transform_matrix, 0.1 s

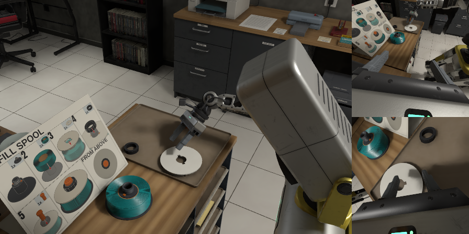R 505 -410 861, 45 56 -70, 67 -72 -15, 60. L 346 276 1072, 17 -88 -44, -98 -10 -18, 110. Base. Camera 143 504 1675, 30 -76 -58, -92 -38 2
right matrix: 0.591 0.673 0.445 0.505 0.400 -0.723 0.563 -0.410 0.701 -0.155 -0.696 0.861; gripper: 0.060
left matrix: -0.116 -0.978 0.171 0.346 -0.459 -0.100 -0.883 0.276 0.881 -0.181 -0.438 1.072; gripper: 0.110
base: 0.000 0.000 0.000

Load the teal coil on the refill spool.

right matrix: 0.591 0.673 0.445 0.504 0.400 -0.724 0.562 -0.412 0.700 -0.154 -0.697 0.852
